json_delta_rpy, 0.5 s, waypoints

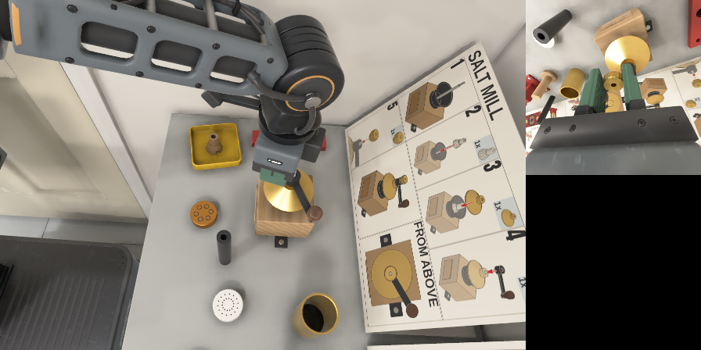R 638 145 955, -1 -1 -100, 24 97 -1, 25. Camera 596 -111 1380, 5 49 -87, 100 5 8

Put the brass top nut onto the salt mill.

{"arm": {"position": {"x": 31.0, "y": 13.9, "z": -4.3}, "rotation": {"roll": 0.2, "pitch": -0.4, "yaw": -0.2}, "grip": 0.00}}
